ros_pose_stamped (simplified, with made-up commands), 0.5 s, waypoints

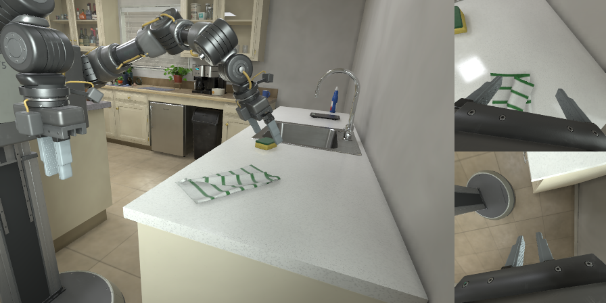R 449 -171 134, 0 0 -100, 100 3 0, 25. L 745 249 157, 40 37 -84, 69 -73 0, 110. Camera 891 -466 336, -33 89 -32, 93 37 6
right_pose: {position: {x: 0.4494, y: -0.1705, z: 0.1344}, orientation: {x: 0.697, y: 0.717, z: -0.001, w: 0.001}}
right_gripper: {position: 0.0245}
left_pose: {position: {x: 0.7447, y: 0.2489, z: 0.1574}, orientation: {x: -0.890, y: -0.355, z: -0.265, w: 0.104}}
left_gripper: {position: 0.1100}

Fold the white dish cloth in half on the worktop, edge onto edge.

right_pose: {position: {x: 0.4495, y: -0.1703, z: 0.1344}, orientation: {x: 0.697, y: 0.717, z: -0.001, w: 0.001}}
left_pose: {position: {x: 0.7512, y: 0.2479, z: 0.1360}, orientation: {x: -0.890, y: -0.356, z: -0.264, w: 0.112}}
left_gripper: {position: 0.0730}
